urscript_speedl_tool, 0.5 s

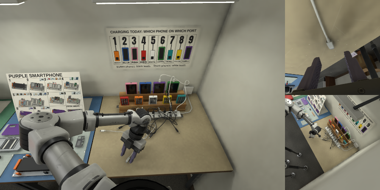R -75 679 270, -33 84 -44, 80 1 -59, 46. Base. Head -3 44. Camera 722, 0 69 72, 100 0 0

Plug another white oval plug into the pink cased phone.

speedl(in_tool([0.005, -0.001, 0.007, 0.00, 0.00, 0.00]), a=5)
rq_move(149)
set_base([0.000, 0.000, 0.000])
set_head([0.00, 0.00])
